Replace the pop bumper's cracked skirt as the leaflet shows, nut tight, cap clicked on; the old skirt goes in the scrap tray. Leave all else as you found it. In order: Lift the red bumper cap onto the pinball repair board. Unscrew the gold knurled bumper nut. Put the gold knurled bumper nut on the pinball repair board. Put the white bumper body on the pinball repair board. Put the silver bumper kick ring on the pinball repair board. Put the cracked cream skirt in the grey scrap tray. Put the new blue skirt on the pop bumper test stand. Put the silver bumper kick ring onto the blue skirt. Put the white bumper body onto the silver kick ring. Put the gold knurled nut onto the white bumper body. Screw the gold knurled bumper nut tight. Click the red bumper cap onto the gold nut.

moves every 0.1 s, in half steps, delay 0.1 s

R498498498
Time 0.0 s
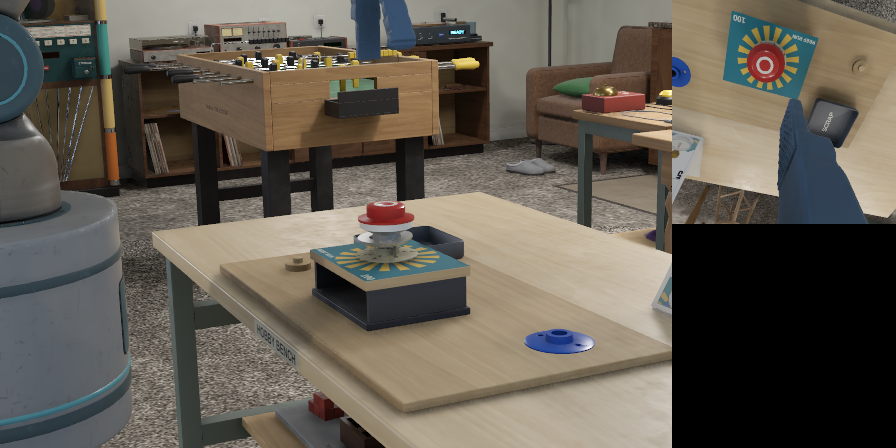C513 R512530626500600500463500593090e432429589

R500508498503500495500
R502522498508500489500
R506546497517500479500
R510566496523500470500
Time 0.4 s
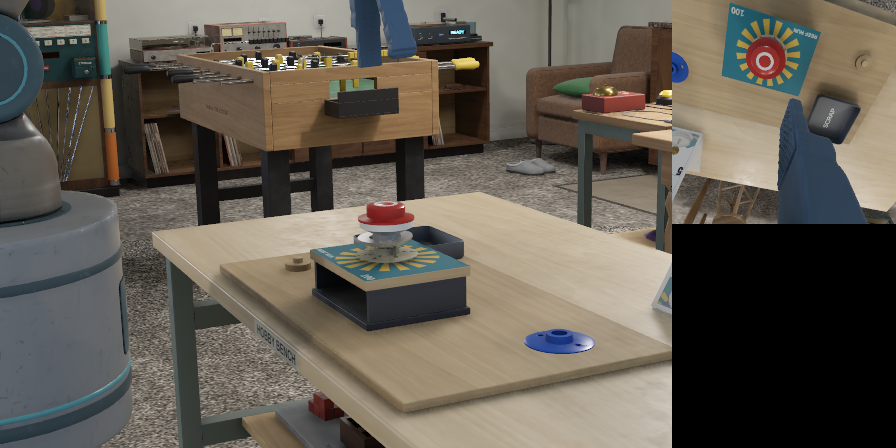C513 R513535626508599506463497593090e430428588

R509568494523502468500
R507552495518502473500
R503530495511500482500
hold
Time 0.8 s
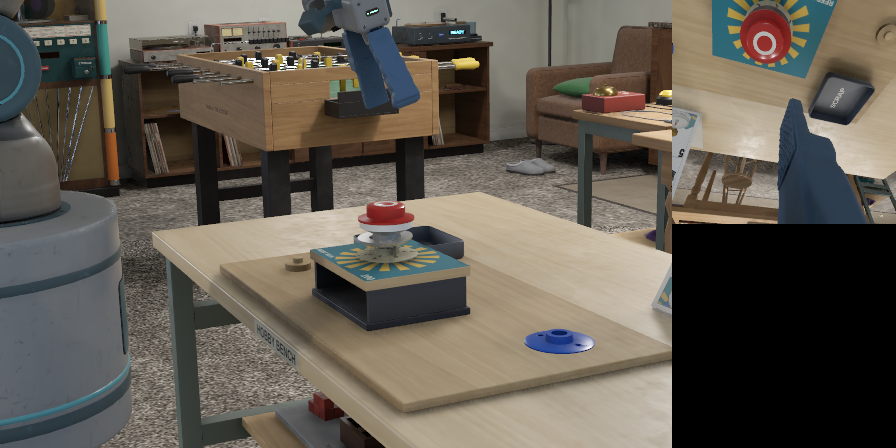C513 R515546626524595518462492592090e428427586

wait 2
R498498500
hold
R496496501
R496496499
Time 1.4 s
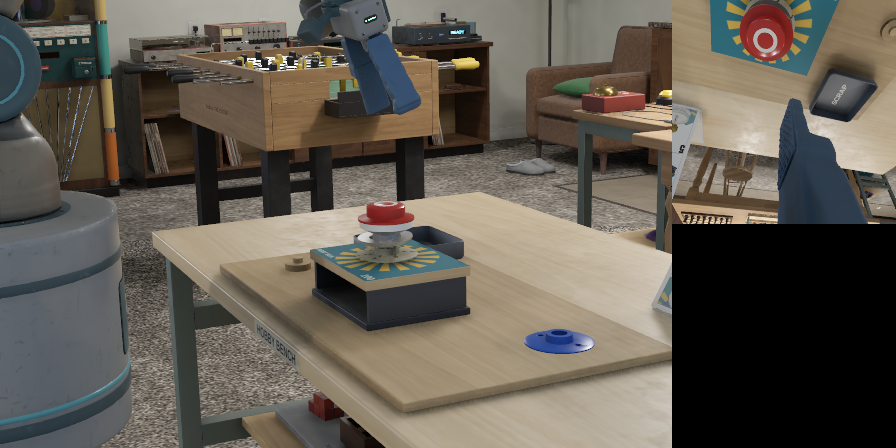C513 R515547626526595519462492592090e428427585

hold
hold
hold
R498502500
R498514500e502518502
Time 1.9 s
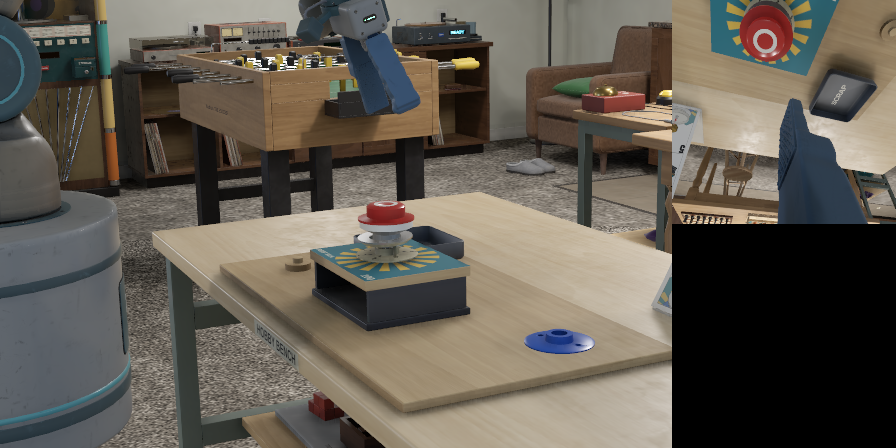C513 R515546625526595519462492592090e428427585

R498530498e502536500
R498544498e502548502
R498552498e509548503
R498552500e509546503
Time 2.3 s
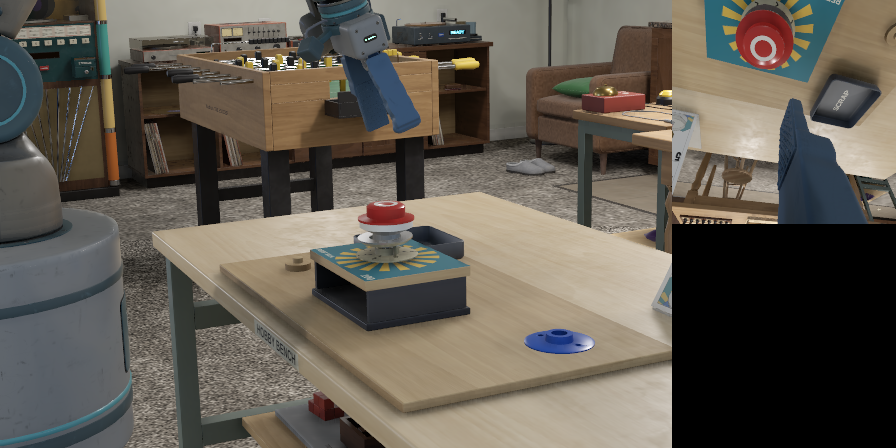C513 R515556625526595519462492592090e428435586

R498544500e504544501
R498538500e502544500
R498540498e502544500
R498542498e502544502
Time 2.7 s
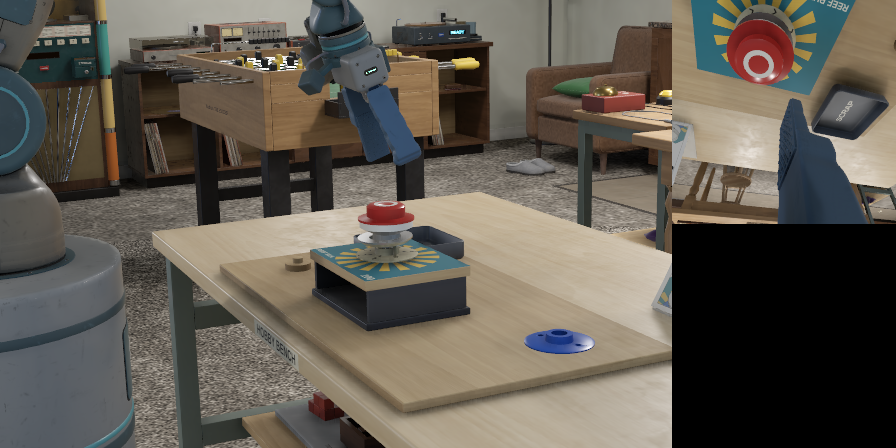C513 R515565626526595519462492592090e429444586

R498536498e500544500
R498524500e495540497
hold
hold
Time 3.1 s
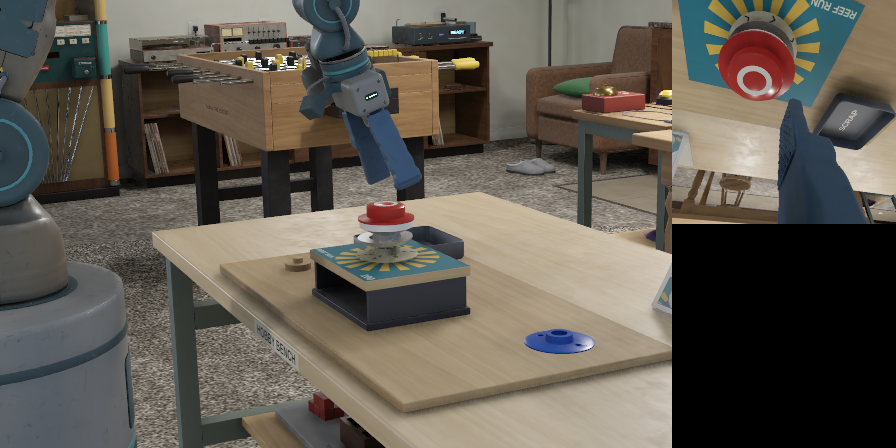C513 R515571626526595519462492592090e428452585

hold
hold
R498500498
R498502498500500500478
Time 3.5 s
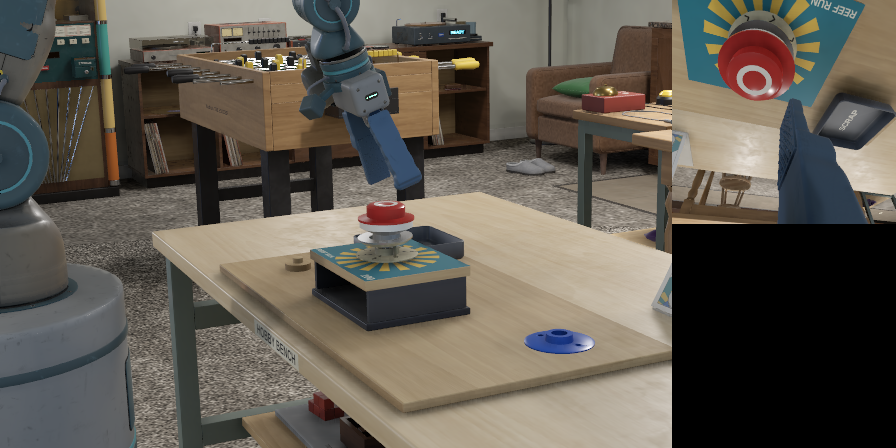C513 R515571626526595519462492592090e428451585

R499510496
R499520496
R499532496
R499536496
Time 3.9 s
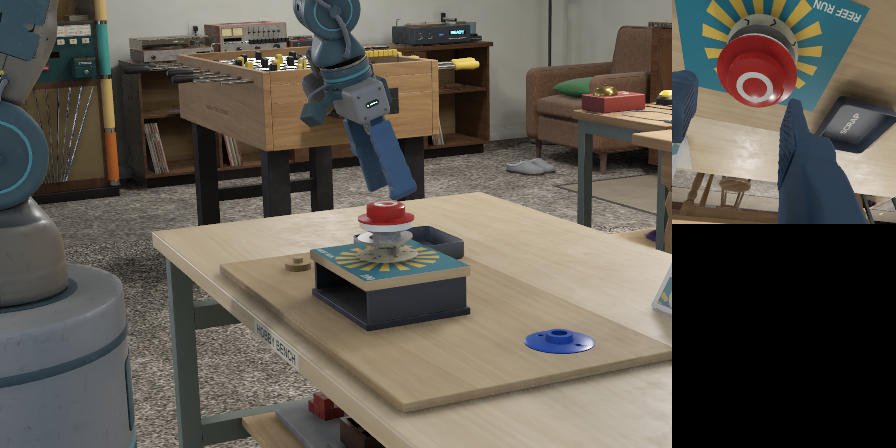C513 R515575625526595519462492592068e430452586

R499530496
R499518494
R497506496
R498500498
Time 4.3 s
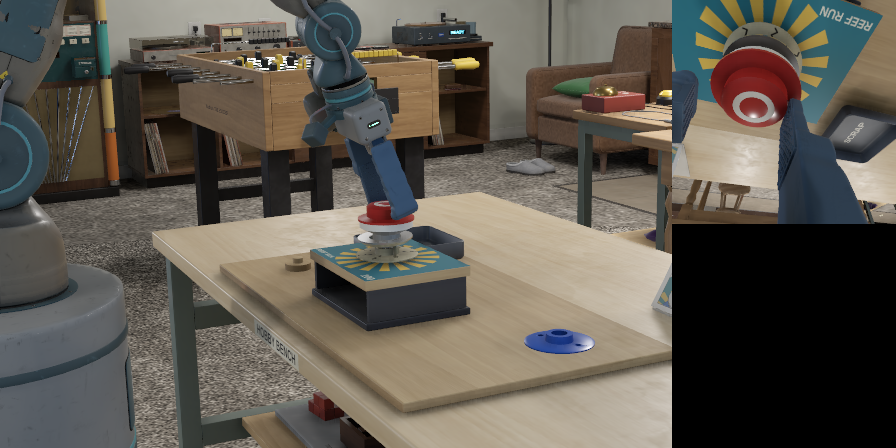C513 R515580624526595519462492592068e433453587

hold
R500498498500502500460
R500498498500502500460
R500498498500500500460
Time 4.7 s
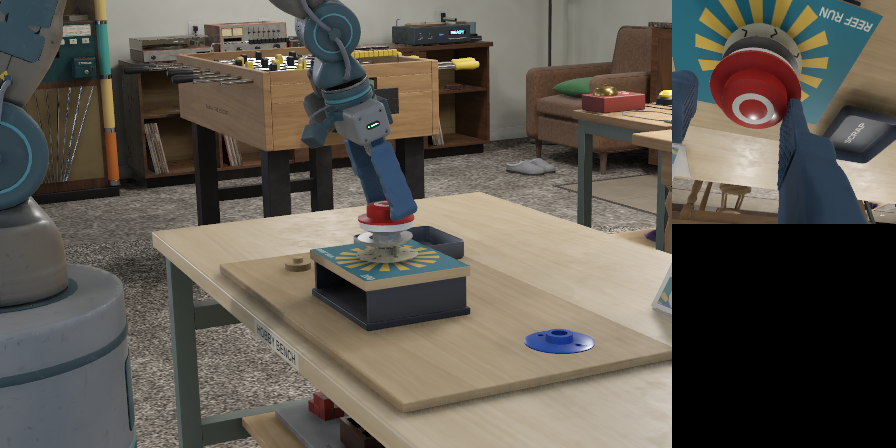C513 R515580624526595519463492592064e433454587

R500498498500498500460
R498498498500500498490
R498498500500500498490
R498498500500500500490
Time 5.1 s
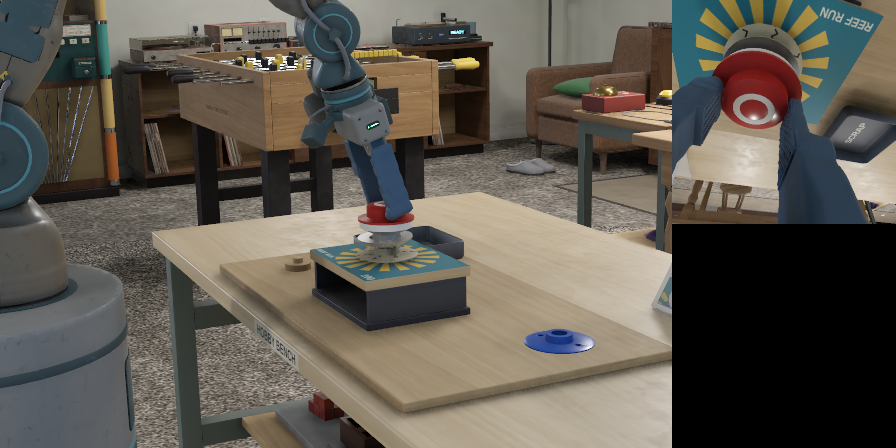C513 R515580624527594519463492592051e433454587

hold
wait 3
R498482498
R498464500
R495446509500498500500
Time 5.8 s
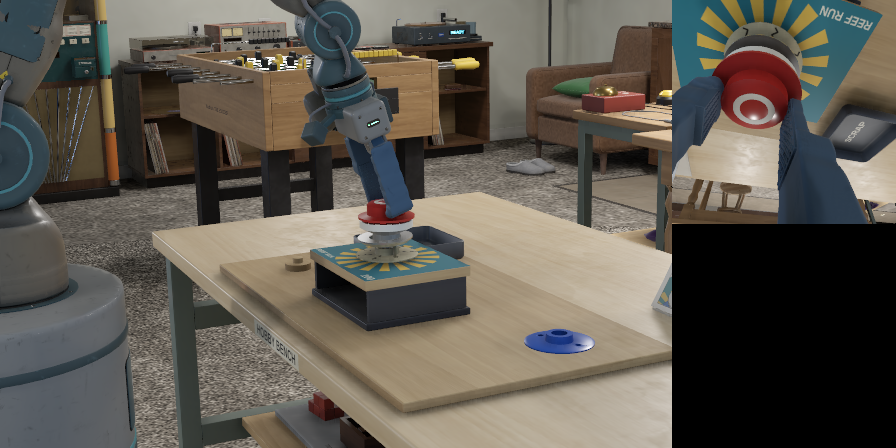C513 R515578624526595519463492592051e433453587

R490448524500494500500
R484472549500492500500
R475502571500488500500
R469532586502484500500
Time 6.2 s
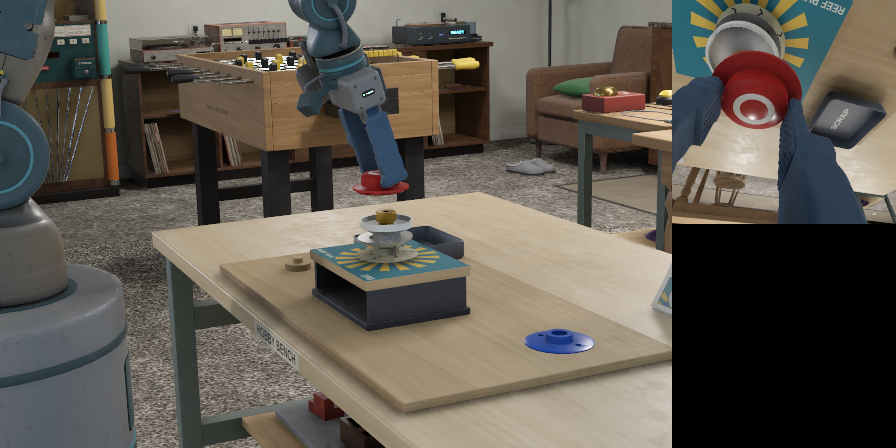C513 R512571633525595520458492590051e428452588

R468548590502482500500
R468558588502480500500
R469562584502480500500
R470568580502480500500
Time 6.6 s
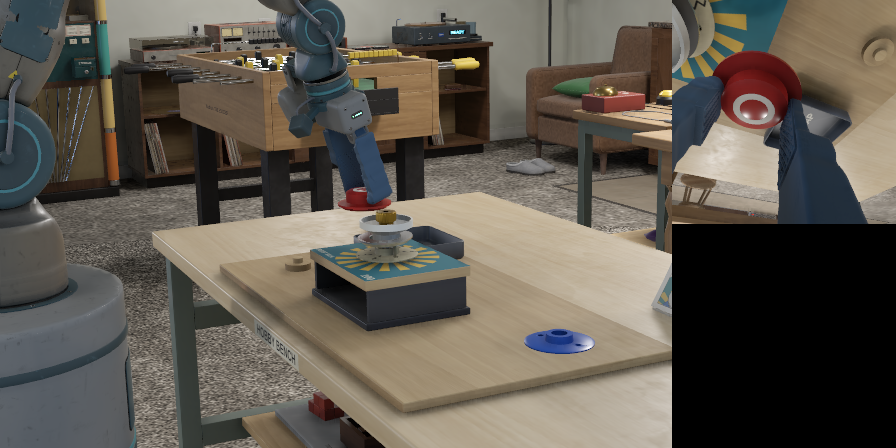C513 R506583652523595523446493584051e434456598

R472574575502482500500
R476580565502482500500
R480582550502486500500
R488566528502490500500
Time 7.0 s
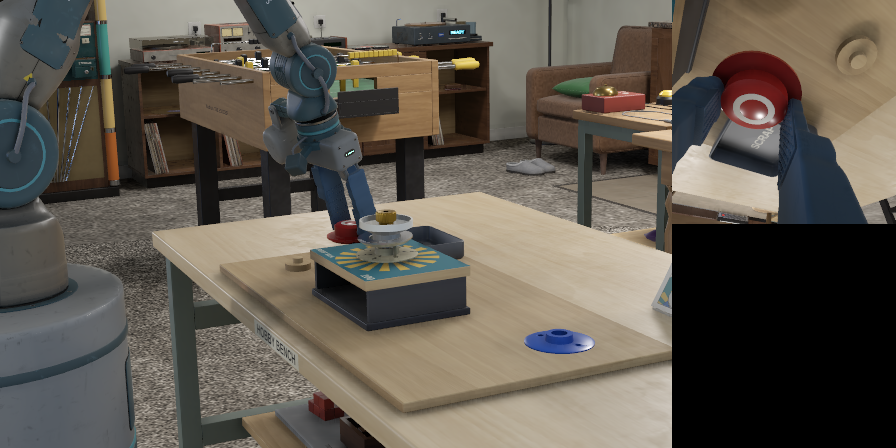C513 R501597665520595525437493577051e440462608

R494546511502494500500
R498522500
hold
hold
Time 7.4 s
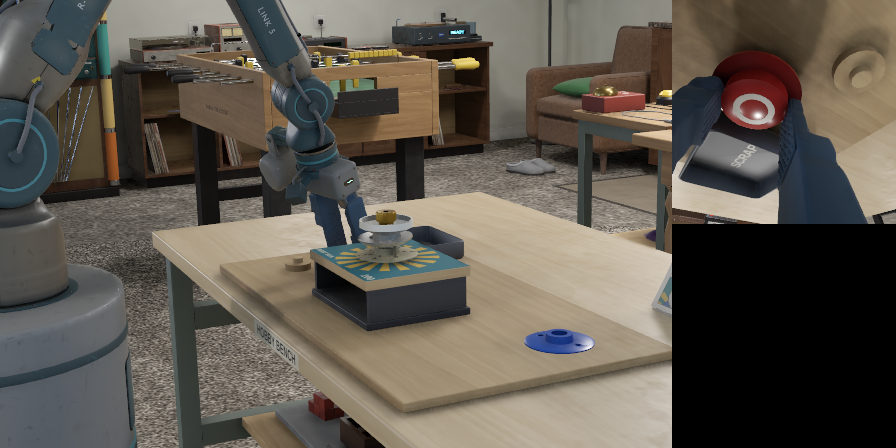C513 R500606668519594527434492575051e445468614

hold
hold
hold
R499496496
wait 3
R500504498
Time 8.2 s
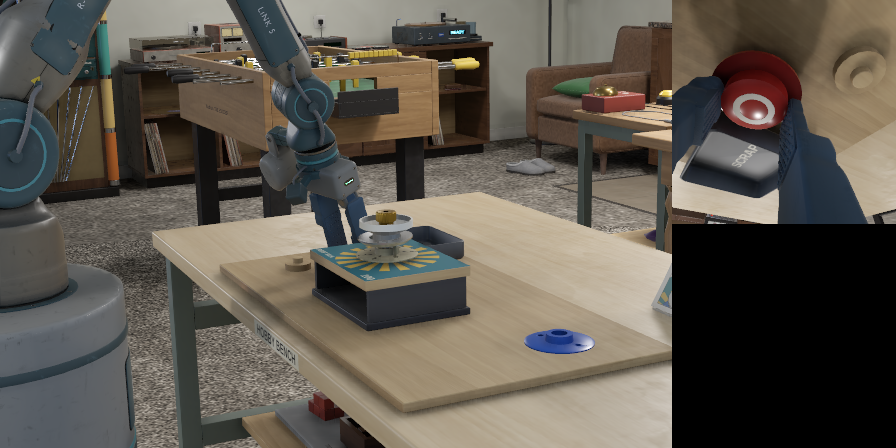C513 R500606667519594527434492575051e445468614

R500510500
R500512500
R500510498
R497506496
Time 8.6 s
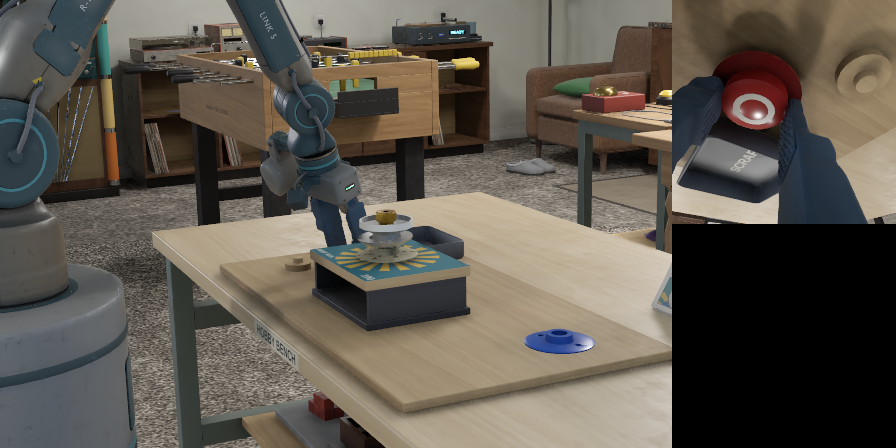C513 R501608668519594527434492575051e446469615

R498502498500500502518
hold
hold
R500498498
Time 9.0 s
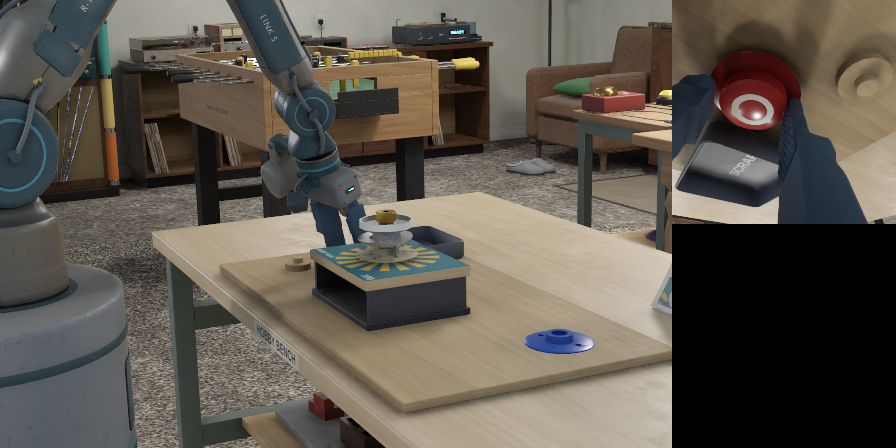C513 R501609667518595527434492575069e447469615

hold
hold
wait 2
R498482500
R496464501500502500466
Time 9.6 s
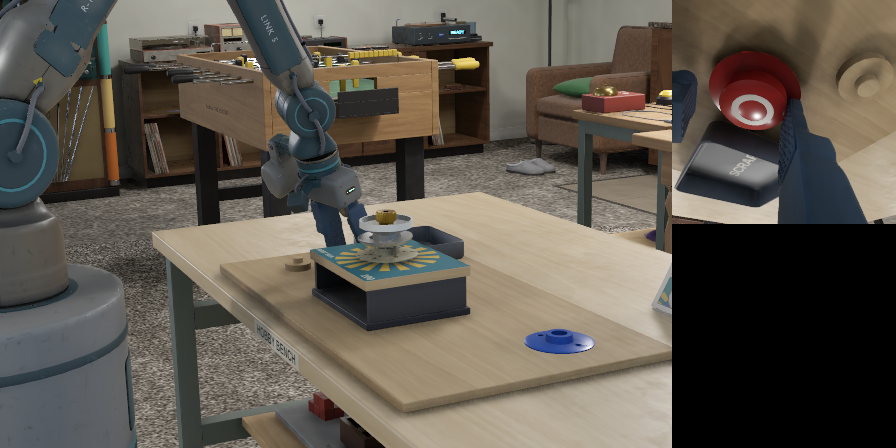C513 R501609667518595527434491575069e447469615

R497440496498516500500
R502426488496534503500
R512424472495554505500
R516434459493566507500
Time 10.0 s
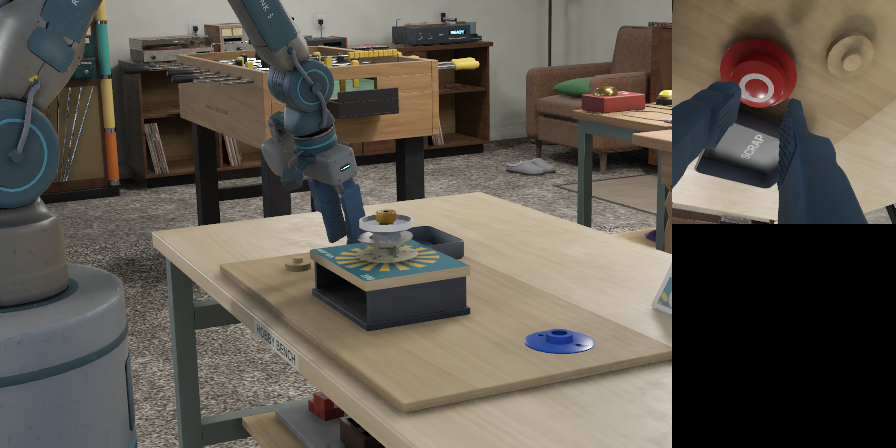C513 R501596666521595522447492584035e439462610

R520444448493576509500
R522450438494586511500
R525456429494596513500
R526464425496600513500
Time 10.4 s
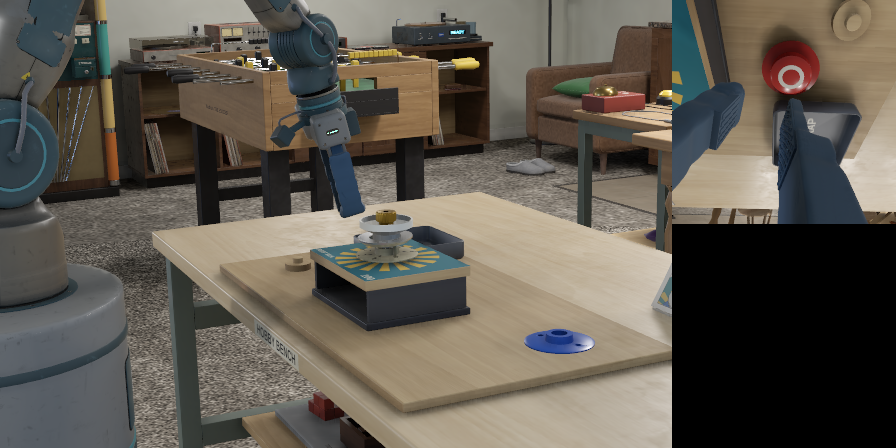C513 R505585655522597506501493600035e436459605

R526472425500600514500
R524478425502600514500
R524480423504600513500
R526482421506598511500
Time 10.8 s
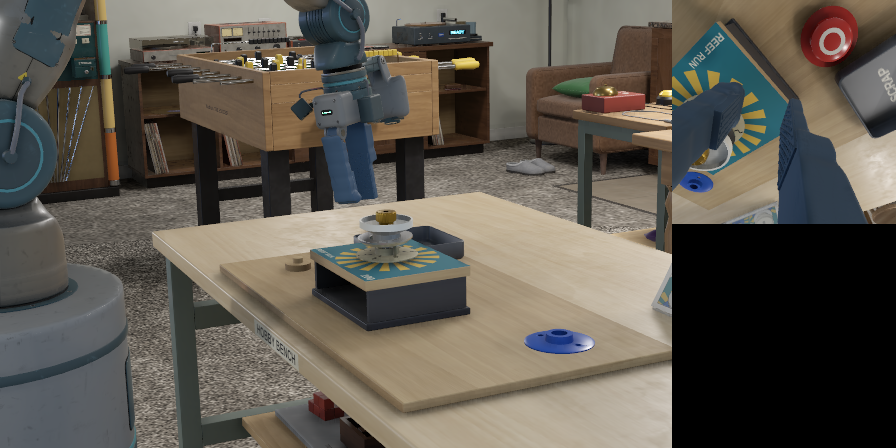C513 R511580640511599495567496574035e440459600

R529484418508596509500
R531486418509588507500
R528492425509572505500
R519500444507548503500
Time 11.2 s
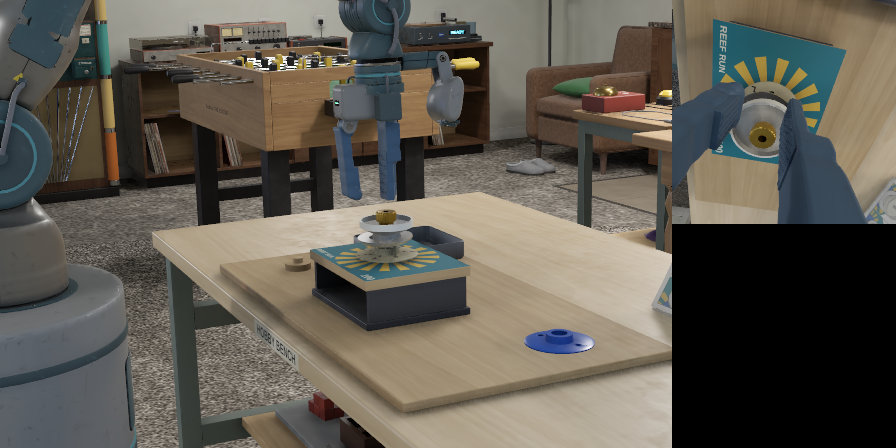C513 R516577626502600497597499524035e443459594

R511506466502526502500
R504504487500510500500
hold
R498498500
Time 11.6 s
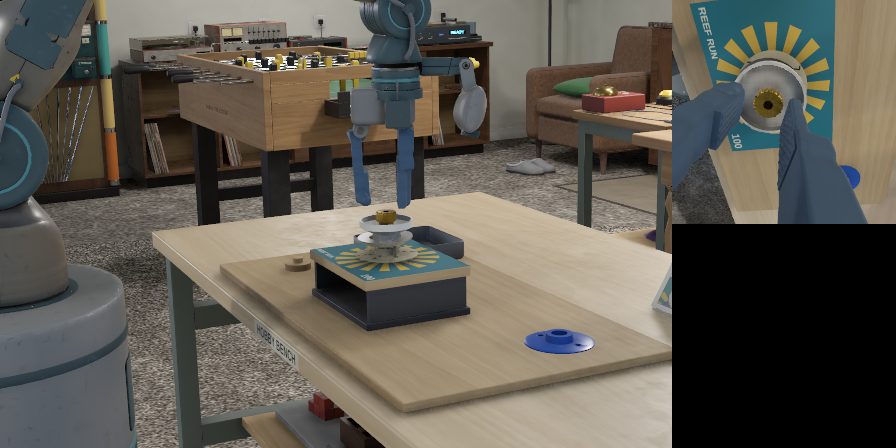C513 R520578617500600501600500499035e446460591

hold
hold
hold
R496498501
hold
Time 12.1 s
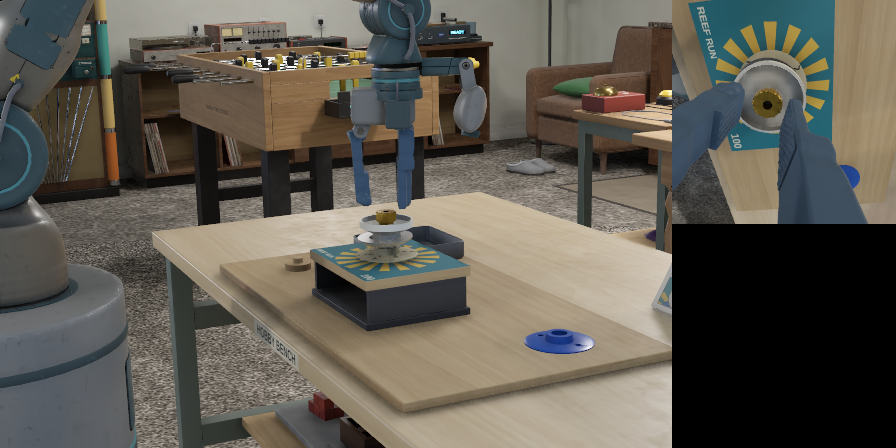C513 R520578617500600500600500500035e446460591

hold
R498498500
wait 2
R498506500
R498514502
R496522503
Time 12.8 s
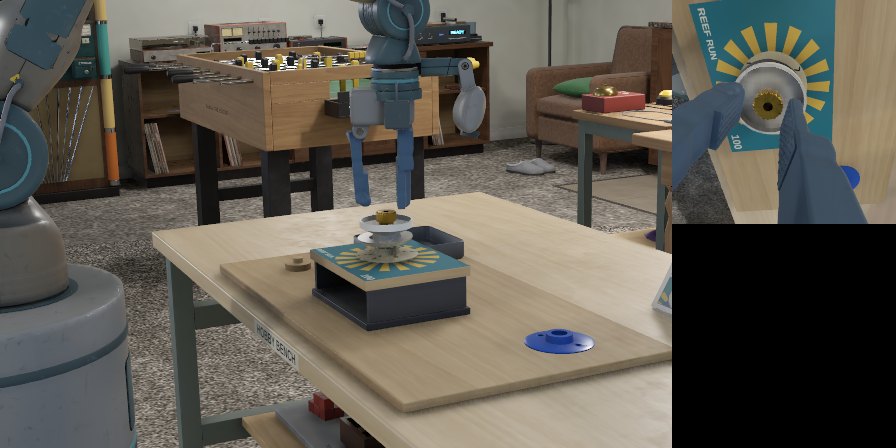C513 R520579618500600500600500500035e447460591

R494522501
R494516499
hold
hold
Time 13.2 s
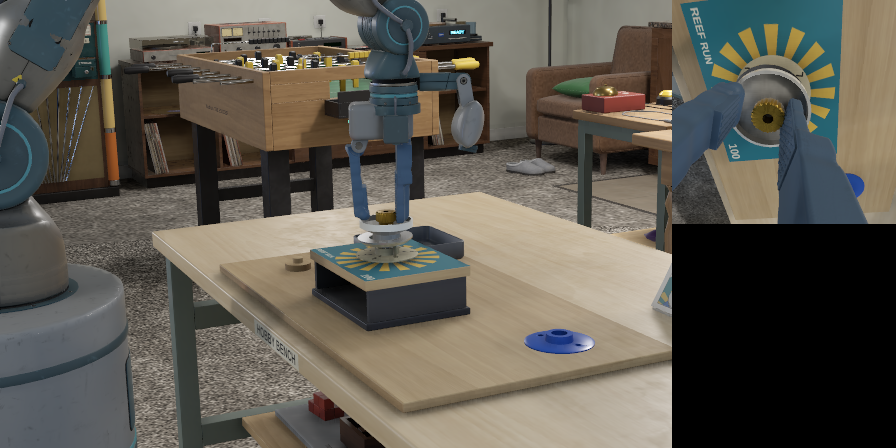C513 R519584618500600500600500500035e448461592

R498498498500500500465
hold
hold
hold
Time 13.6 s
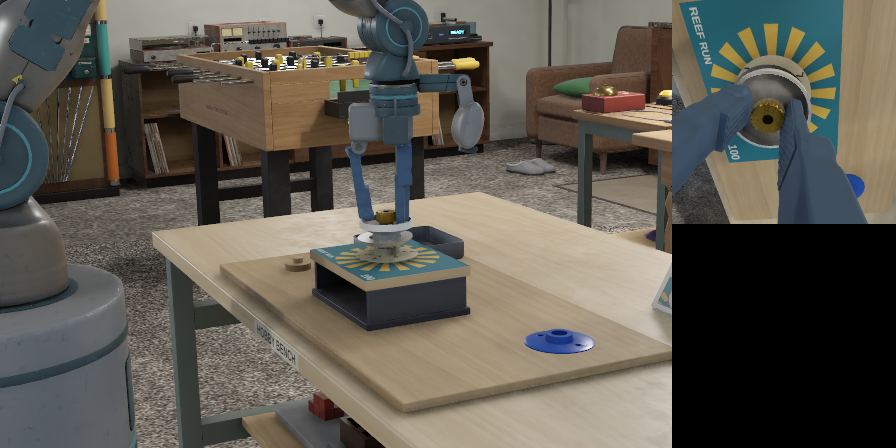C513 R519584618500600500600500500025e448461592

hold
hold
R498498502500472500500
R497498507500440500500
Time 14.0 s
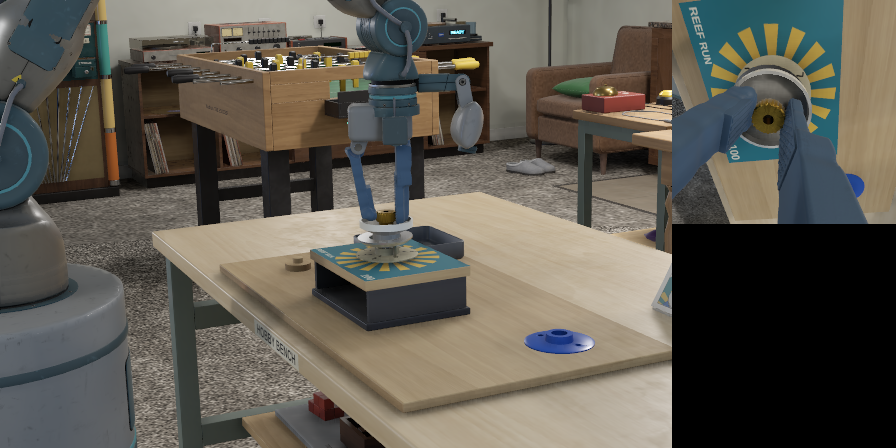C513 R519584618500600500600500506025e448461592

R493498509500412502500
R491498509500396502500
R489498508500386502500
R489498506500384502500
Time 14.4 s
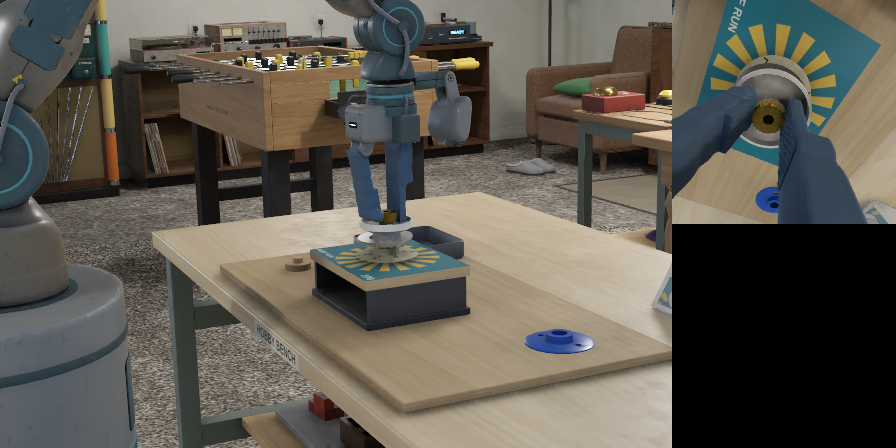C513 R518584620501600500571500570025e447461593

R487498504500384502500
R486498502500384502500
R488498498500384502500
R487498496500384502500
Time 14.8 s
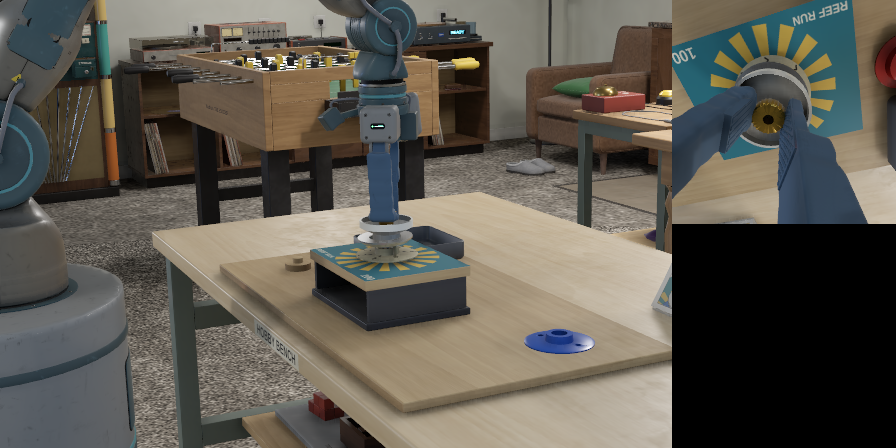C513 R515584621501600500496500600025e445460593

R489498494500384502500
R491498491500384502500
R492498491500384502500
R494498489498384502500
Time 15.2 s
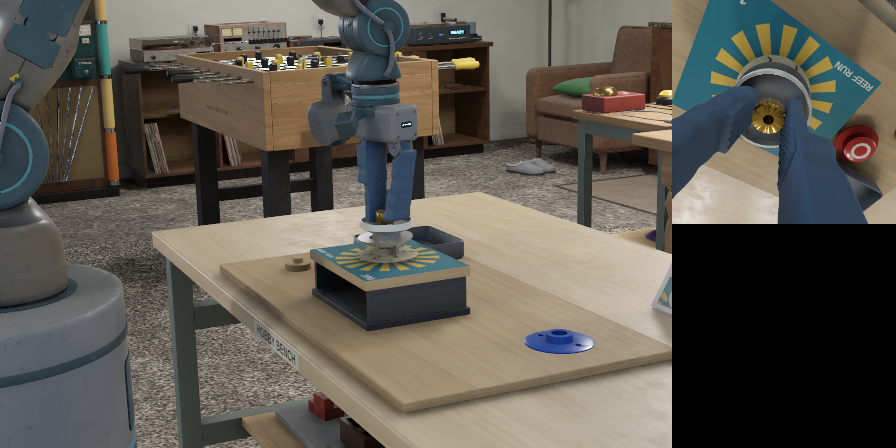C513 R513584619501600501423500564025e444459592

R496498488498384502500
R498498488500384502500
R502498488500384502500
R504498489500384500500
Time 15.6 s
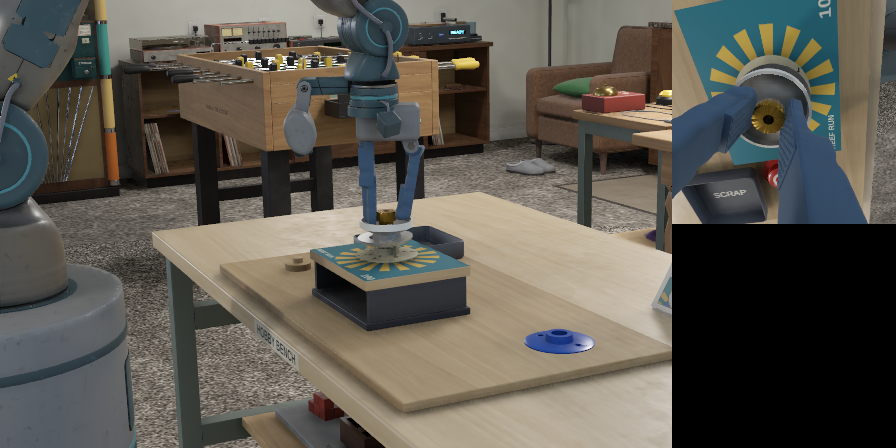C513 R513584617500600501401500486024e444459591

R507498491500384500500
R509498492500384500500
R509498494500384500500
R512498496500386500500
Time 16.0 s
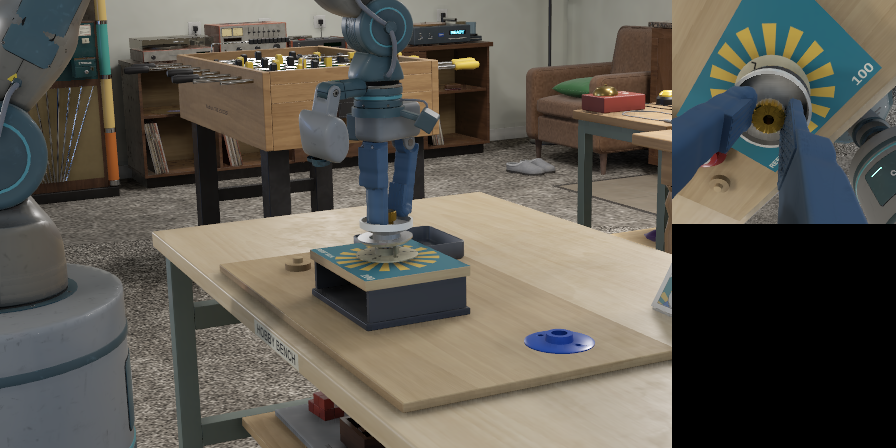C513 R514583615500600500436500423024e444459590

R510498498500402500500
R508498501502424500500
R504498501502458500500
R500498502500484500510
